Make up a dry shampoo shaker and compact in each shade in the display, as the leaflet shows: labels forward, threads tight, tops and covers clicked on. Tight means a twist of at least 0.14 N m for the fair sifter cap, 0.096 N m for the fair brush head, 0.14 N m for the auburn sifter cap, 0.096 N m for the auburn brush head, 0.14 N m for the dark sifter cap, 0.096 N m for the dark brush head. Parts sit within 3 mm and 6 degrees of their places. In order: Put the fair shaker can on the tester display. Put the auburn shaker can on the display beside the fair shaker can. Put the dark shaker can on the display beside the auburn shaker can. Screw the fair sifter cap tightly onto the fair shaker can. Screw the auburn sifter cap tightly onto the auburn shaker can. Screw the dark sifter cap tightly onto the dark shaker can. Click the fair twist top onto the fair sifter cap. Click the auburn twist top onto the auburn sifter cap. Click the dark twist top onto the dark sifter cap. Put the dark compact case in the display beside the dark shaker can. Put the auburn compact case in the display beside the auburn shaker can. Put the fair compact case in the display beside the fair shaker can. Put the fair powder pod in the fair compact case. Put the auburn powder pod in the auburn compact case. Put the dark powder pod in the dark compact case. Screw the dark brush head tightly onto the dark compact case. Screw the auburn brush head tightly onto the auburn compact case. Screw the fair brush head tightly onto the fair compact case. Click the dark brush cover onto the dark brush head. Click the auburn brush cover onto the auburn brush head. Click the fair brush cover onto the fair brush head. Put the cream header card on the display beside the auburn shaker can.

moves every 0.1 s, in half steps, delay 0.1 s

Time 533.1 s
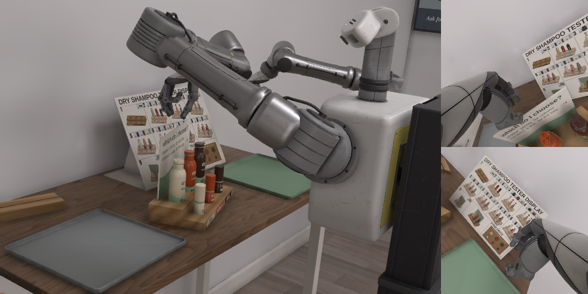C516 R533604744500600499406500534038t514523634i525577635m507578635r489543571e641570712 L479585652489599500595511472022t515469634i526430635m506431635r489457571e472526563

L498476498
hold
L501498496
hold
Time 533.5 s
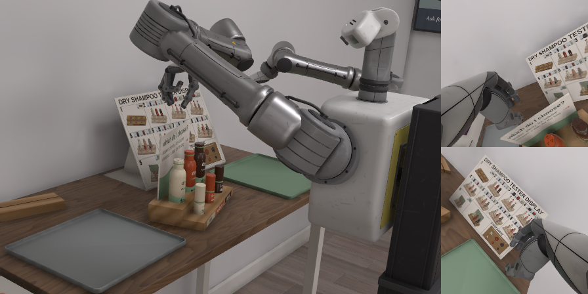C516 R533604744500600499406500534038t514523634i525577635m507578635r489543571e640570712 L479580652489599499595510472022t515469634i526430635m506431635r489457571e473523562

hold
hold
hold
hold
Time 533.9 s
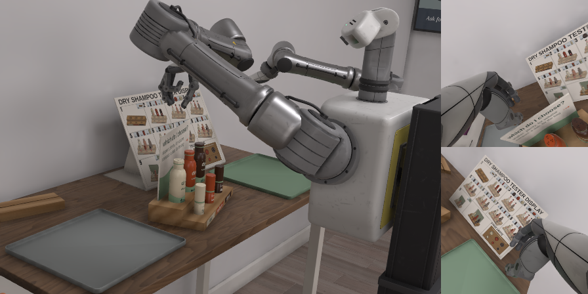C516 R533604744500600499406500534038t514523634i525577635m507578635r489543571e640570712 L479580652489599499595511472022t515469634i526430635m506431635r489457571e473523562

hold
hold
hold
hold
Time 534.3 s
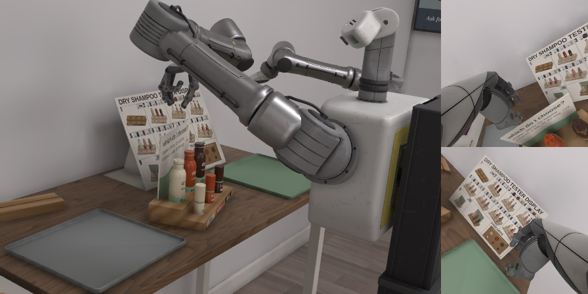C516 R533604744500600499406500534038t514523634i525577635m507578635r489543571e640570712 L479580652489599499595511472022t515469634i526430635m506431635r489457571e473523562

done
